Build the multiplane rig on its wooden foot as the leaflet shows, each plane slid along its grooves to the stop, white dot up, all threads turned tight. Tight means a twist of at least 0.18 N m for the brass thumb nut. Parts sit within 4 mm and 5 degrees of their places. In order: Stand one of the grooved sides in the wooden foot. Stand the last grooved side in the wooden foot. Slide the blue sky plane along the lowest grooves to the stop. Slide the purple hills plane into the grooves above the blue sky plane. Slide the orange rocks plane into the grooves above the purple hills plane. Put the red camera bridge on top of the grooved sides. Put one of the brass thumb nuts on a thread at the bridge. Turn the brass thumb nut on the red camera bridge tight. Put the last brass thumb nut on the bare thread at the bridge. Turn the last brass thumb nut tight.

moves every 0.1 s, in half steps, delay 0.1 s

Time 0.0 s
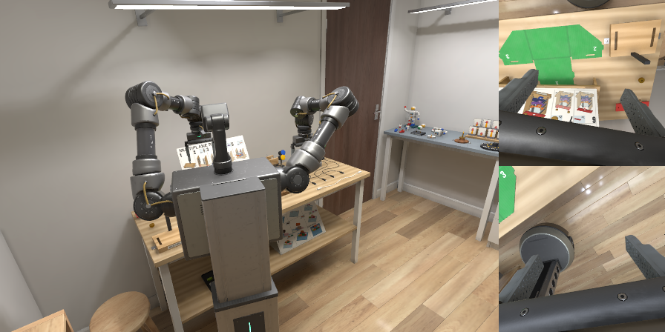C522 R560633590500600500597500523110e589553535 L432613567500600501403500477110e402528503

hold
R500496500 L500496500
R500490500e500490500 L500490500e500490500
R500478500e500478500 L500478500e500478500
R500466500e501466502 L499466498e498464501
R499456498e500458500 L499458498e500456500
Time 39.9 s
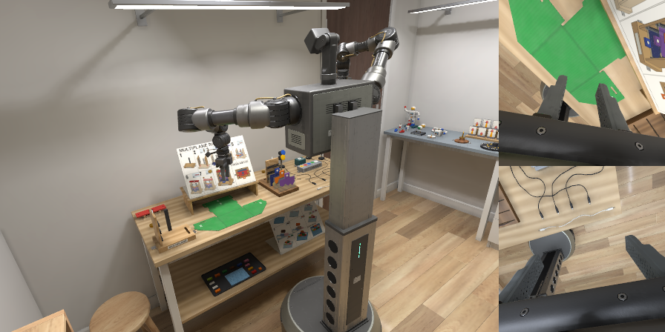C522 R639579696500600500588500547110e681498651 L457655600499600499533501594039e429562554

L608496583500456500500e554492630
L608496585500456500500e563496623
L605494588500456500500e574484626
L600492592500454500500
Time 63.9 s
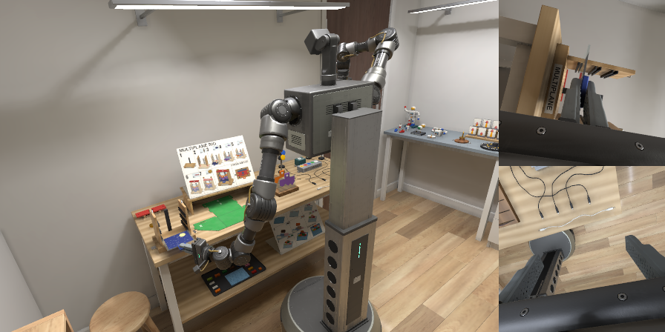C522 R639579696500600500588500547110e681498650 L405695508409500542500400500006e498638486

L493498512
hold
hold
L500500500
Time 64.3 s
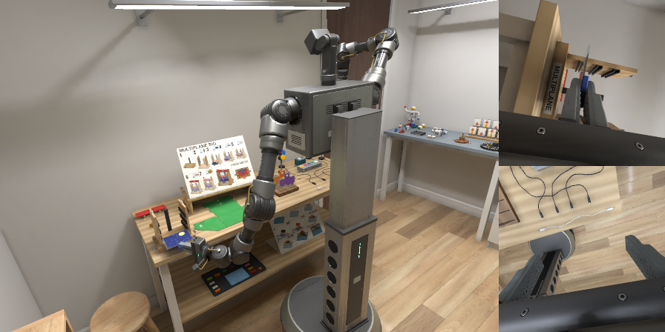C522 R639579696500600500588500547110e681498650 L404695510409500542500400500006e498638486

L500500500501500502500
hold
hold
hold
L490500515
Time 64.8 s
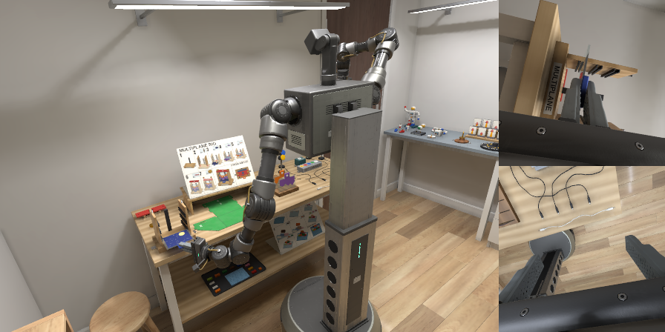C522 R639579696500600500588500547110e681498650 L403695510409499542501400500006e498639487

L478500533
L467498551
L463498559
L463500559
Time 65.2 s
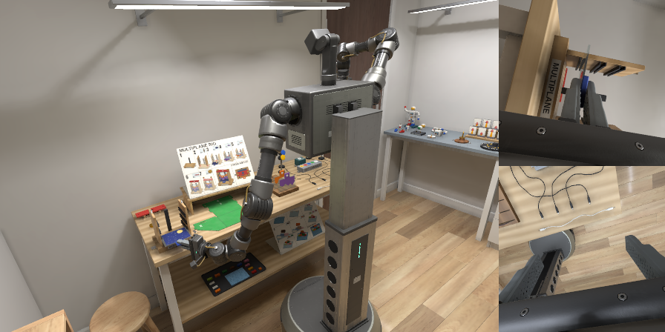C522 R639579696500600500588500547110e681498650 L398695518409499542501400500006e494639491

L466500556
L473500543
L480500533
L487500520
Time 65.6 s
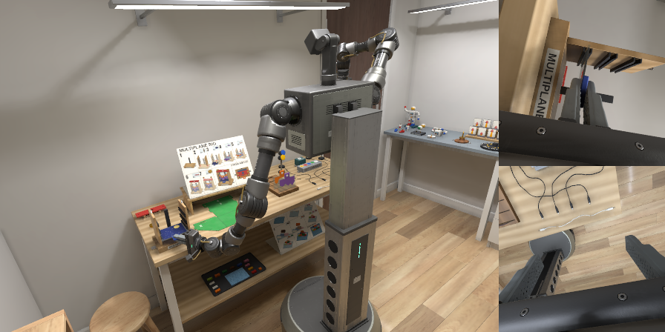C522 R639579696500600500588500547110e681498650 L393695527409499542501400500006e490641496

L490500515
L495500510500498500500
L494500508
hold
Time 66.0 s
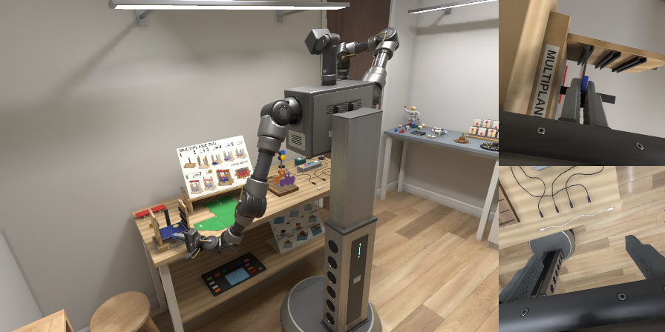C522 R640578696500600500588500547110e681498650 L392695528409499542500400500006e489641497

hold
L499502502
hold
hold
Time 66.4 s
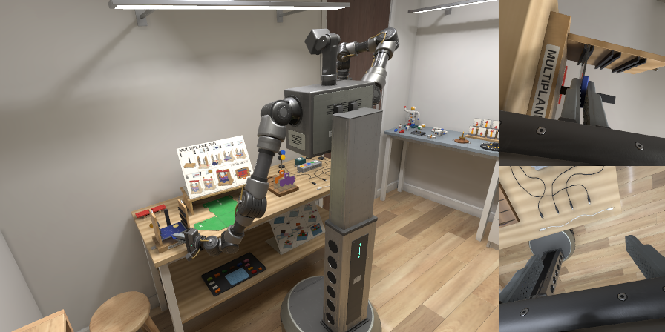C522 R640578696500600500588500547110e681498650 L392695528409499542500400500006e489641497

hold
L498500501500500500500
hold
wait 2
L500500500
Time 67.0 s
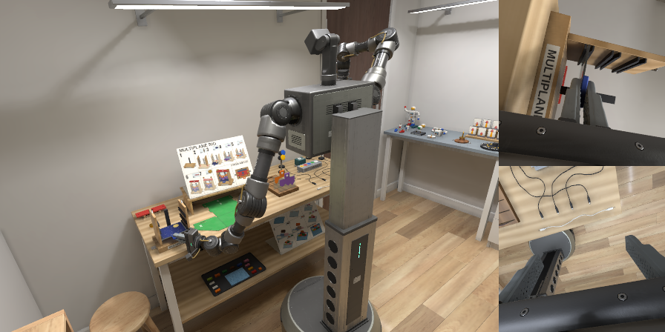C522 R640579696500600500588500547110e681498650 L392695528409499542500400499006e489641497

hold
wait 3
L500500500500500500512
hold
hold
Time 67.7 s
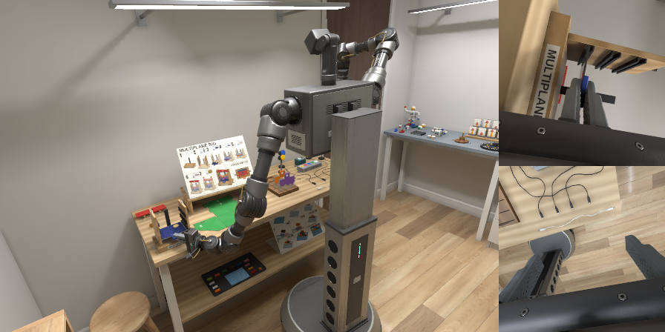C522 R639579696500600500588500547110e681498650 L392695528409500542500400499018e490641497

hold
L503500495
L508498483
L518496470
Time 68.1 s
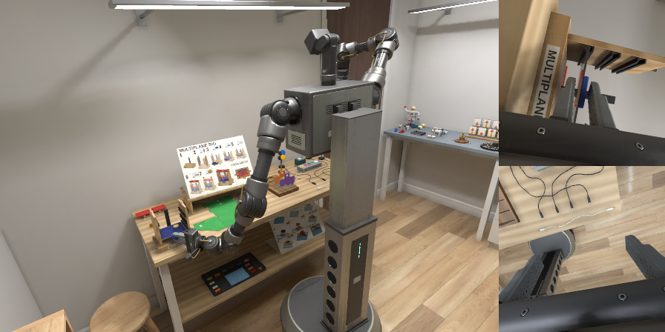C522 R639579696500600500588500547110e681498650 L393695527409500542500400500018e490641496

L528494461
L541480467498502501518
L560456491497506505500
L575430520495512510500
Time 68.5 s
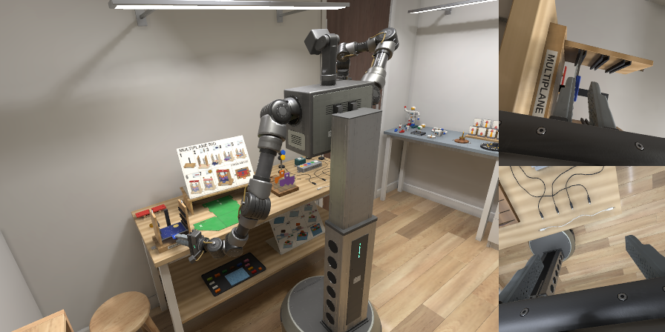C522 R639579696500600500588500547110e681498650 L400691522410499543501400501025e495637485

L588416545489520518500
L589416562484530525500
L584424574482536532500
L575436580481540537500
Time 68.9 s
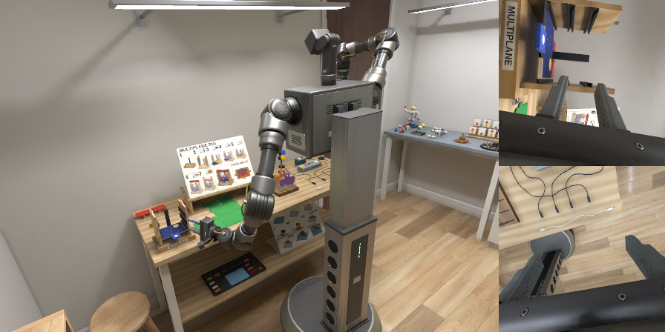C522 R640579696500600500588500547110e681498650 L417675532419492558516402509036e496627471

L572448583480542537500
L571456588480544537500
L570462590480542537500
L569468593480542537500
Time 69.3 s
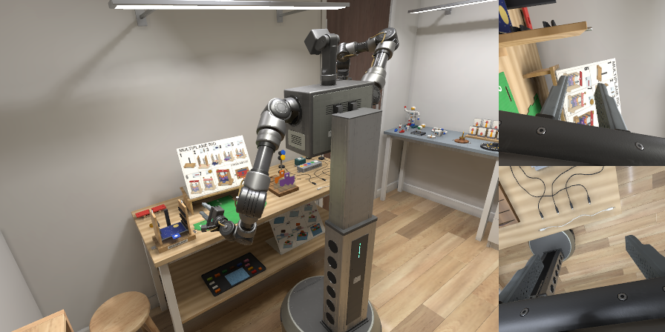C522 R639579696500600500588500547110e681498650 L431666549441485579542410514036e488621469

L569476594480544537500
L568482597480544537500
L568488597479544535500
L568492597479542535500
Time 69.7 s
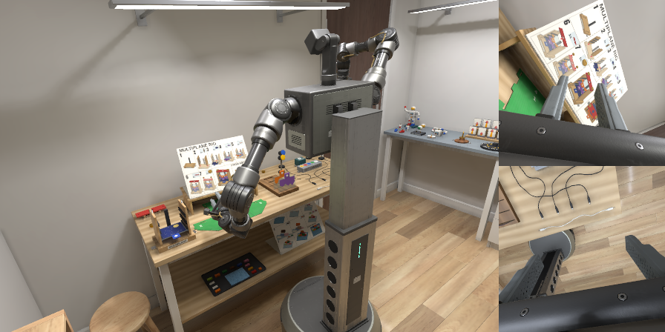C522 R639579696500600500588500547110e681498650 L444662567469486594565425510036e475616472

L567496595480542537500
L569500593480542537500
L570502592479542535500
L572506590477544536500
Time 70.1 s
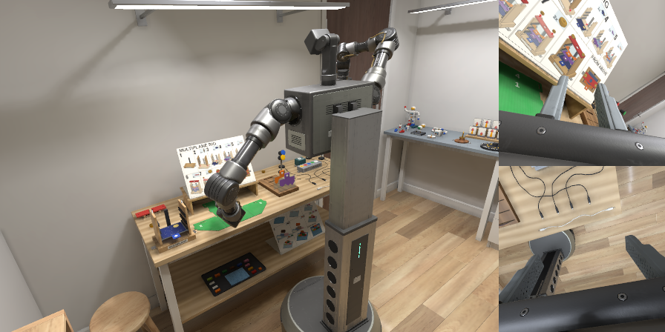C522 R639579696500600500588500547110e681498650 L458662585498495600582443499036e461611480

L571506588477544536500
L573508585478542538500
L575508585478542538500
L576510582478542538500
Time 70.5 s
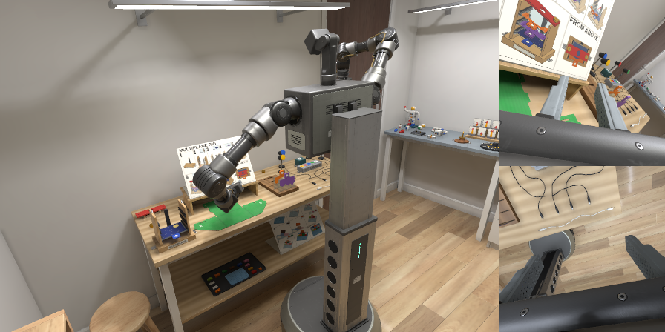C522 R639579696500600500588500547110e681498650 L472663602524513596591463482036e450607491

L577508578477544536500
L578508573477542536500
L579506573477542536500
L582506568479542535500
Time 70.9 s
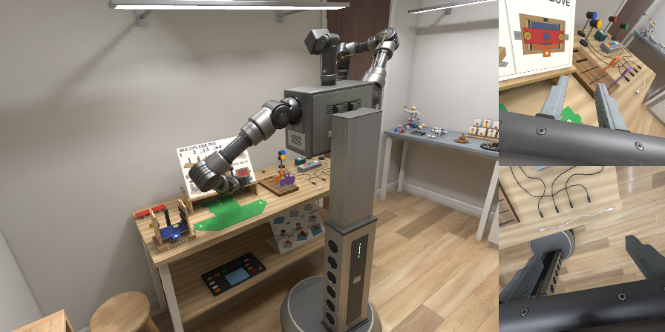C522 R639579696500600500588500547110e681498650 L488665616544534583590480461036e445608505

L584504565479542535500
L585502563477542536500
L586500558477542536500
L587498556477542536500
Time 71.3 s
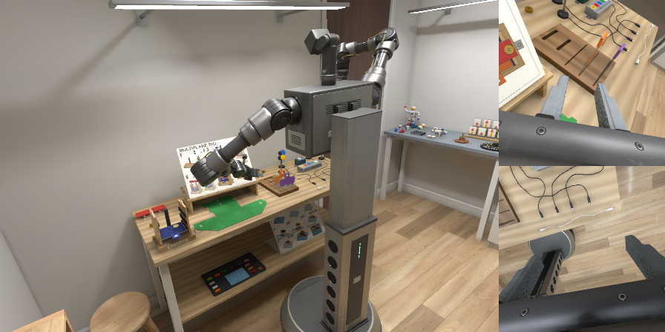C522 R639579696500600500588500547110e681498650 L504666628554556563579493439036e443612529

L590498551477542536500
L594494550479540535500
L604490549478540533500
L608486550481534528500
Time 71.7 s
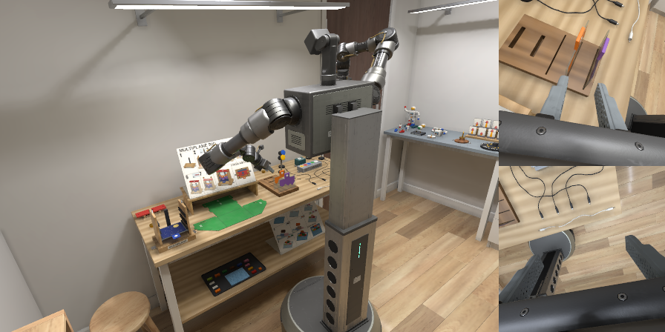C522 R639579696500600500588500547110e681498650 L523665639552576539560500420036e449611563

L607482546486526523500
L594486537492514515500
L572492525496506507500
L545498512
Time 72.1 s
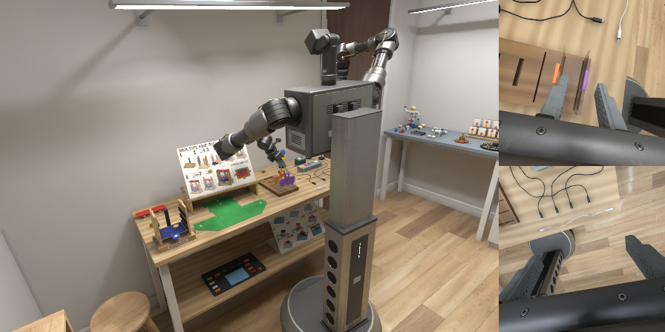C522 R640579696500600500588500547110e681498650 L541662647547584528550501413036e462608588

L518500505
L504500501
hold
hold
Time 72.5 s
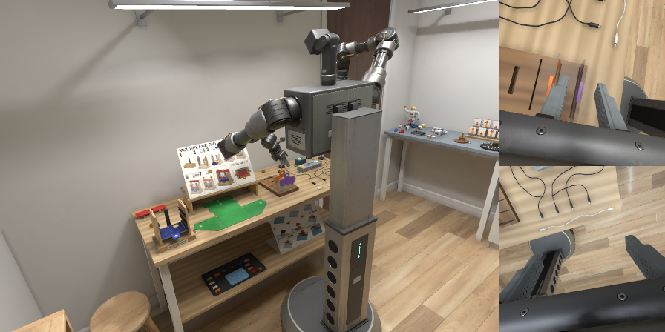C522 R639578696500600500588500547110e681498650 L544662647547584528550500413036e464608589

L503514497
L505530496
L503550495
L501558496
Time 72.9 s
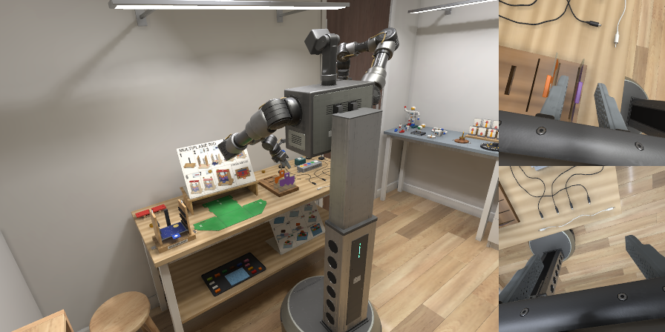C522 R640579696500600500588500547110e681498650 L544666647547584528550500413036e465610589

L501560496
L500552500
L500544500
L500536500
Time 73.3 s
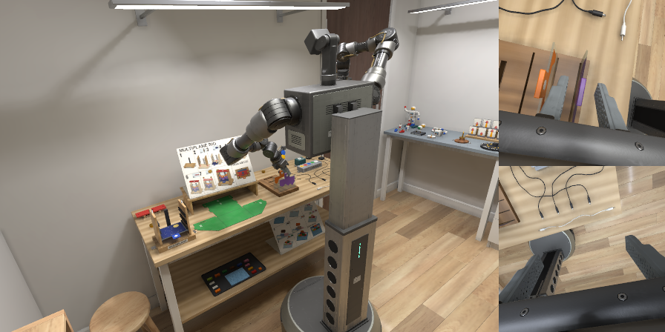C522 R639579696500600500588500547110e681498650 L545678647547584527550500413036e467616585

L499522498
L500508500
hold
hold
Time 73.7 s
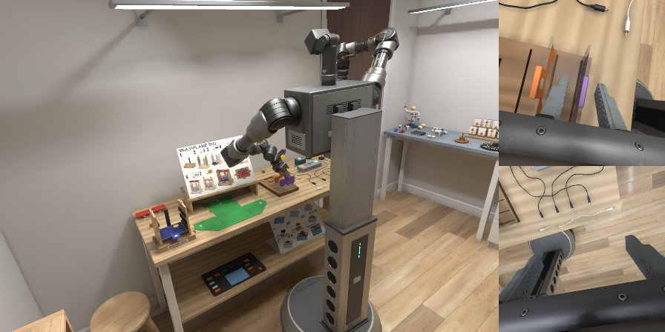C522 R639579696500600500588500547110e681498650 L545681647547584527550500413036e468617584

L500500500499500498464
hold
L500500500500500500500
hold
hold
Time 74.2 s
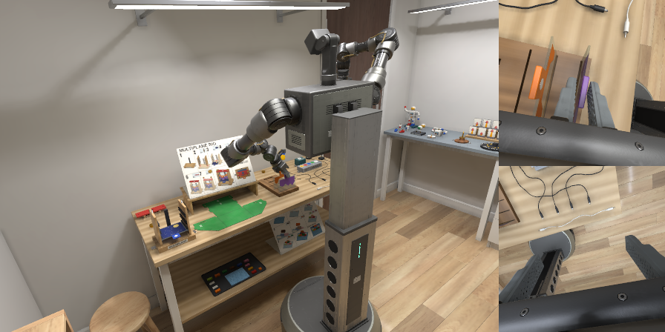C522 R639579696500600500588500547110e681498650 L545681647548584527550500413006e468618584

hold
L499496498
L499482498
L498462501
L498442499
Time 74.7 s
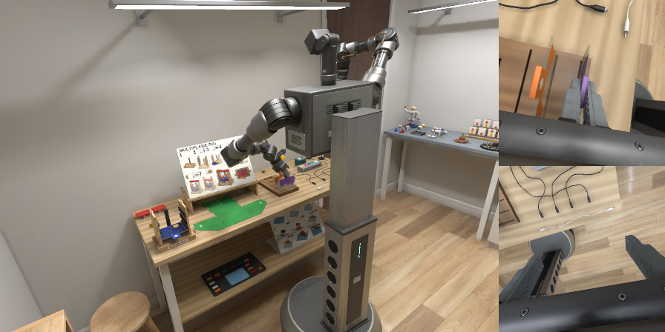C522 R639579696500600500588500547110e681498650 L545679647548584527550500413006e467616585

L490430495501496498500
L469420478505490490500
L445416462510480483500
L431434441515472473500
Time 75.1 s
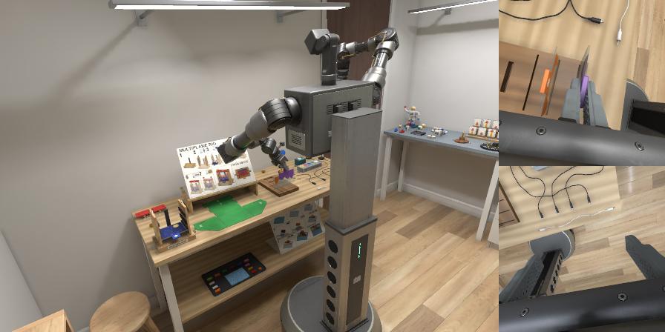C522 R640579696500600500588500547110e681498650 L542667645548582530553500415006e462612584

L429454429518464468500
L434476423521460465500
L441484426520458463500
L443490427523458464500
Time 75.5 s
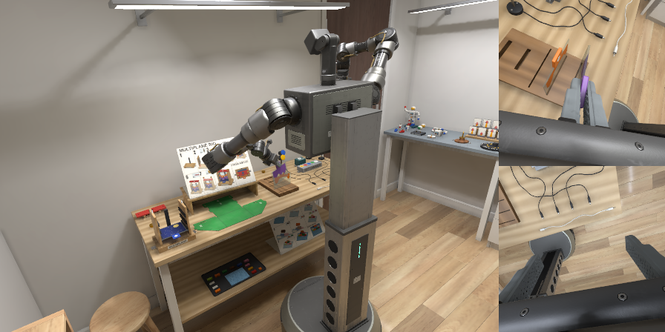C522 R639578696500600500588500547110e681498650 L528656631554565553572496431006e446616544

L445492424523458464500
L444496422523458466500
L444500421523458466500
L441502419523458466500e524472362
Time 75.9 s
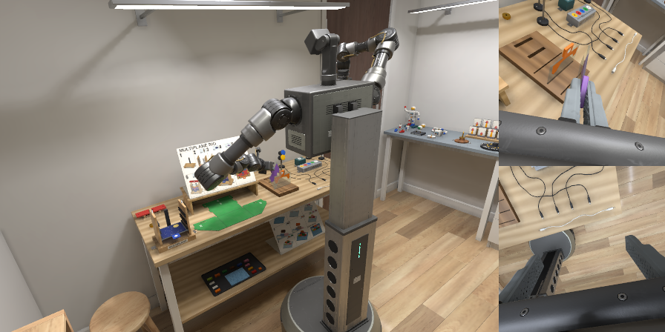C522 R639579696500600500588500547110e681498650 L518655617550544575586485451006e448615509

L440502415521458465500
L441502417522458467500
L442504417522458467500
L442506415522456467500
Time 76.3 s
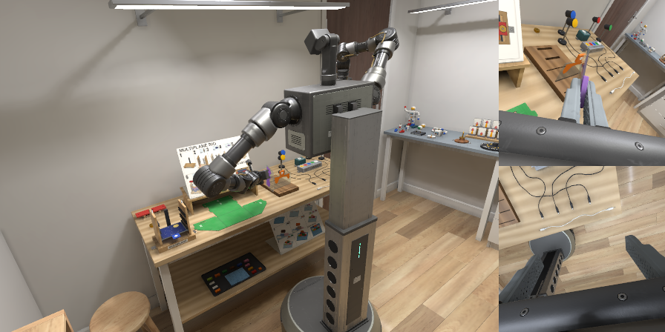C522 R639579696500600500588500547110e681498650 L507655601535521591591469472006e454609488

L441508413522458467500
L441510411522458467500
L439510412522458467500
L439512412521456465500
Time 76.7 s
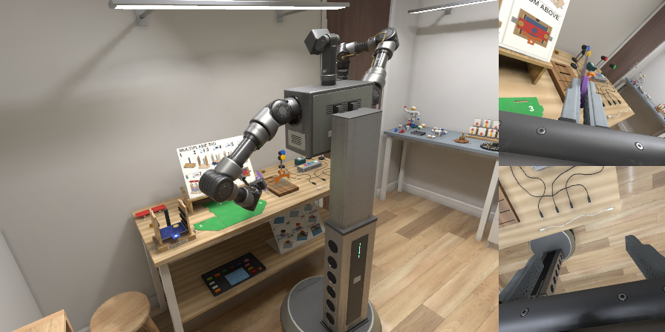C522 R639579696500600500588500547110e681498650 L495656585511503599587451491006e464609476

L439512412521456465500
L439514412522458467500
L437514412522458467500
L435516413521458465500
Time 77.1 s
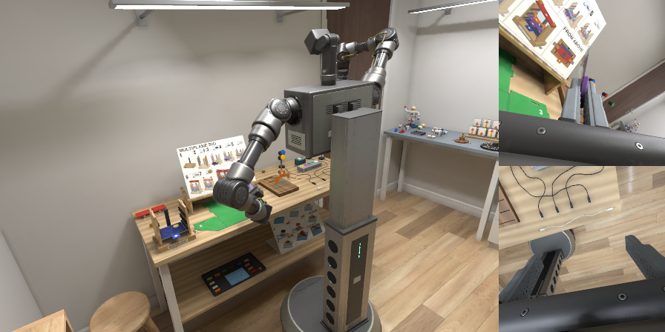C522 R639579696500600500588500547110e681498650 L483658568483489598573432505006e479613467

L433518411521456465500
L431520414521458465500
L429522414521458465500e600520477
L427524415521456465500e597516482
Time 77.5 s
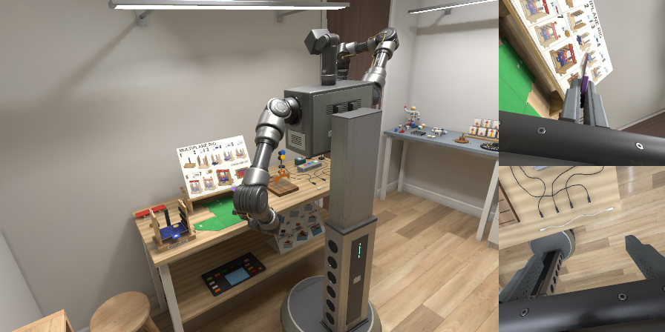C522 R639579696500600500588500547110e681498650 L470661552454483587552416511006e497617461

L427526413519456465500e598514486
L427526415519456465500e581510493
L425530415519458465500e562510499
L419532415519458465500
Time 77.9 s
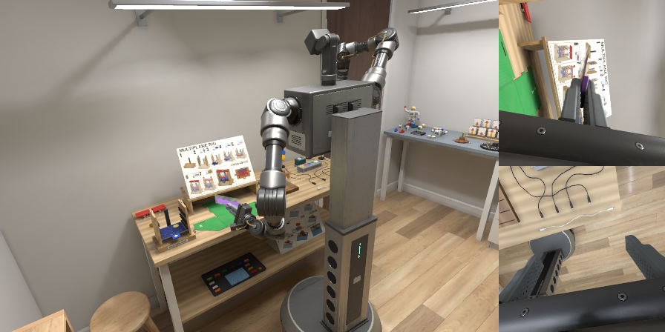C522 R639578696500600500588500547110e681498650 L456666536428487569528405510006e512620460

L412536411519458465500
L403540409516464470500
L395544410514472475500
L390546415508482485500
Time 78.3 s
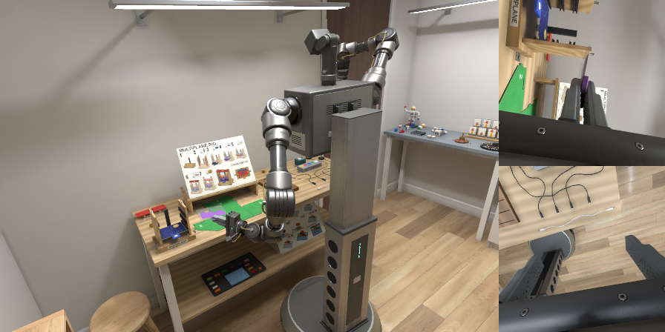C522 R639579696500600500588500547110e681498650 L438673520412496548506400502006e514621461

L386546423
L390544438499496496500
L396540451
L419530472
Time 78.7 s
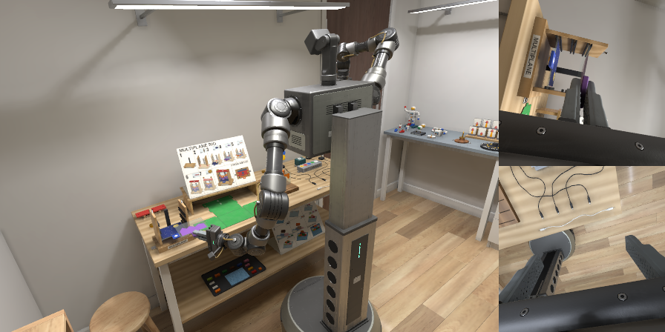C522 R639578696500600500588500547110e681498650 L420680508410499543501400499006e507625465

L443520490
L471510500
hold
hold
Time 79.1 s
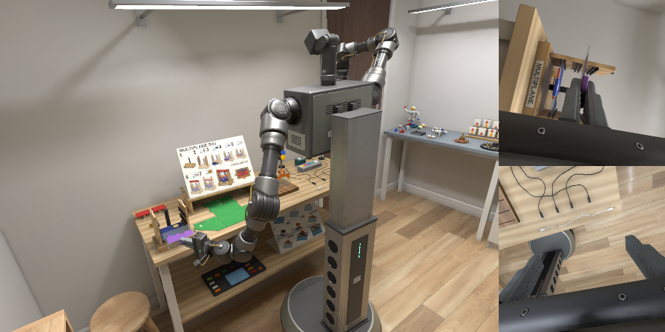C522 R639579696500600500588500547110e681498650 L407685504410500543500400500006e501629472

hold
hold
L499500502
L497500505500498500500
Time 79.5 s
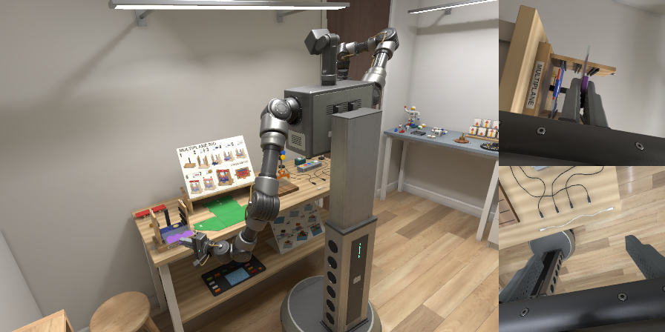C522 R639579696500600500588500547110e681498650 L407685504409500542500400500006e501629472

L495500510
L495500510
L493500512
L493500510
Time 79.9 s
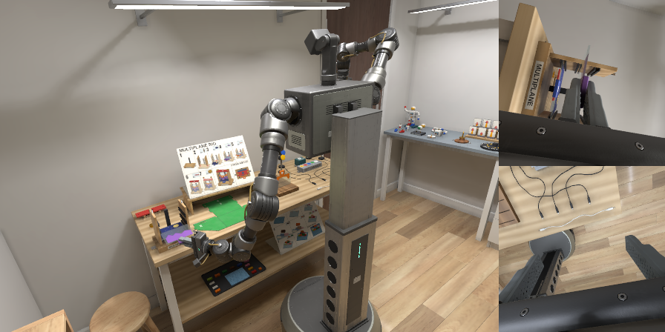C522 R639579696500600500588500547110e681498650 L406685506409500542500400500006e500630473

L493498510
L495498510
L495500512
L495500510
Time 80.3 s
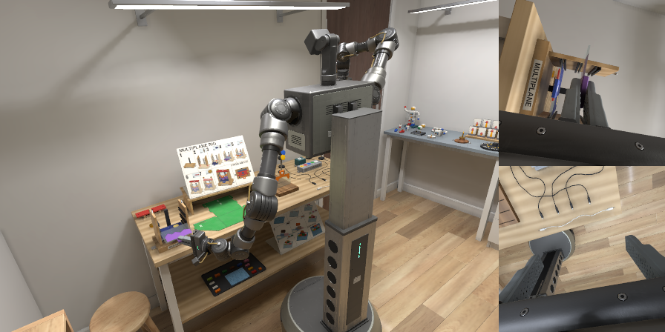C522 R639579696500600500588500547110e681498650 L405685508409500542500400500006e499630473

L496500507
hold
hold
hold
L489500518
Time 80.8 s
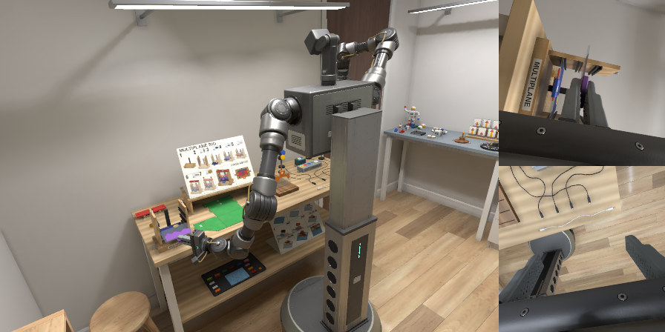C522 R639579696500600500588500547110e681498650 L404685509409500542500400500006e498630474

L477500536
L467498551
L464500554
L463500559
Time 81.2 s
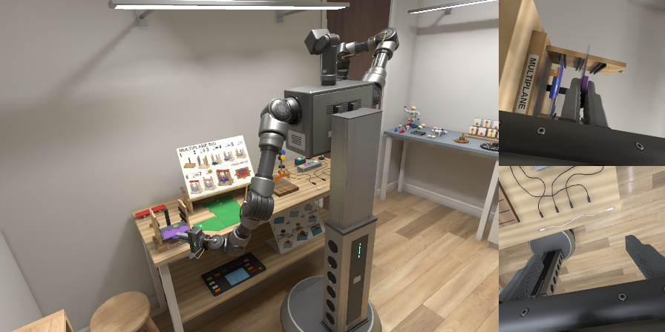C522 R639579696500600500588500547110e681498650 L399685518409500542500400500006e494632478

L466500556
L473498543
L482500530
L487500520
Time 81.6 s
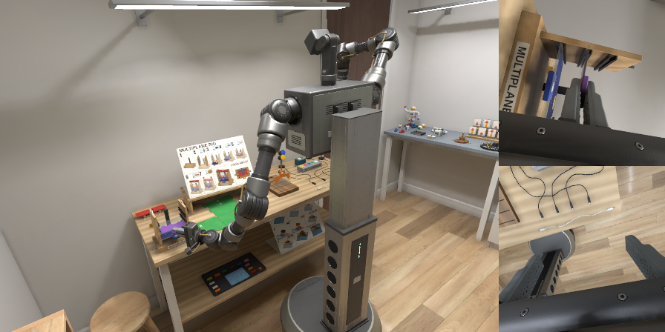C522 R639579696500600500588500547110e681498650 L393685527409500542500400500006e490634483

L490500515
L495500510
hold
hold
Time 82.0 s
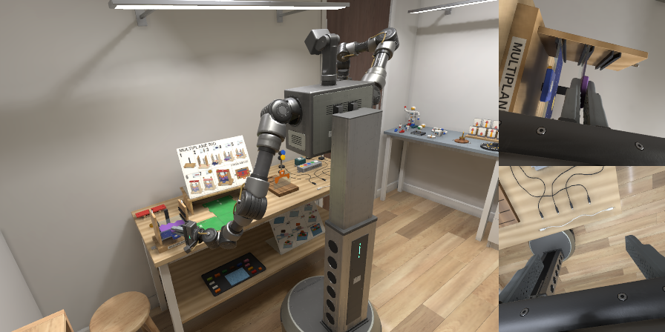C522 R639578696500600500588500547110e681498650 L392685528409500542500400500006e489634484

hold
L498500501
hold
hold
L499500502
L499500502500500500512
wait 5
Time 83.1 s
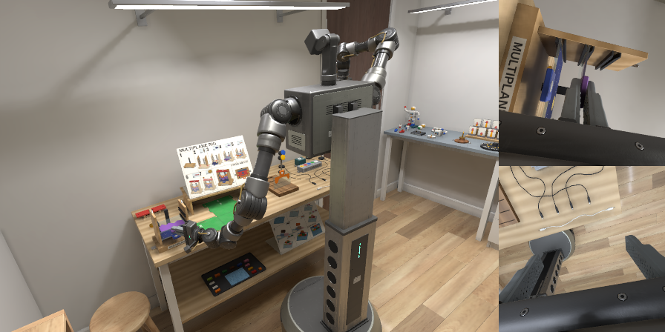C522 R639579696500600500588500547110e681498650 L392685528409500541500400500006e490634484

hold
hold
hold
hold
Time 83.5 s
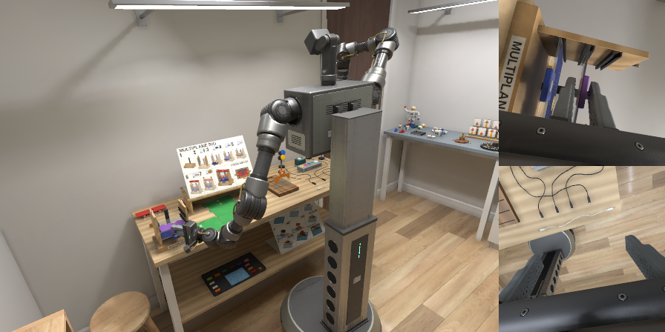C522 R639579696500600500588500547110e681498650 L392685529409500542500400500018e489634484

R500500500 L504500493
L511500480
L521498471
L531494464
